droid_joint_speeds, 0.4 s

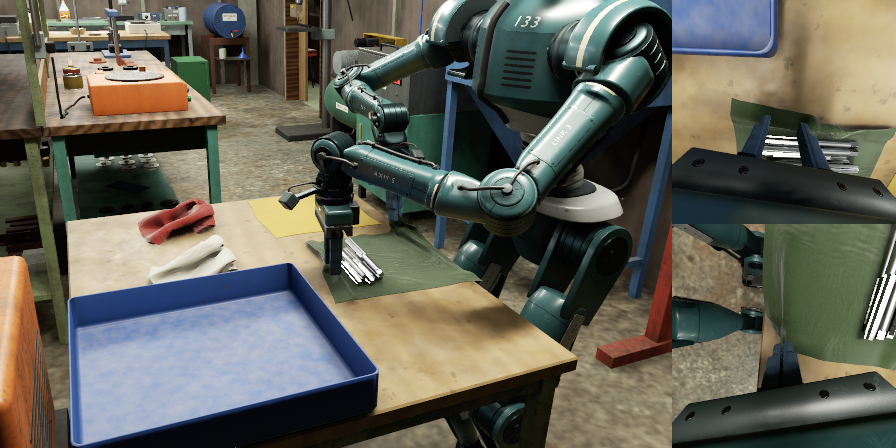R joints 49 51 -85 135 54 -79 -27, 259 -126 47, -1 17 -99, 94 34 5, 2. L joints 48 9 -58 79 44 -100 42, 472 31 39, -1 0 -100, -20 -98 0, 38. Torso joints 434. Base. Camera 873 958 518, -37 -85 -37, -92 40 2

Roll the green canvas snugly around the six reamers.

[0.00, 0.00, 0.00, 0.00, 0.00, 0.00, 0.00, 1.00, 0.02, 0.01, -0.07, -0.07, 0.03, 0.09, 0.00, 0.65, -0.002, 0.000, 0.000, 0.000]
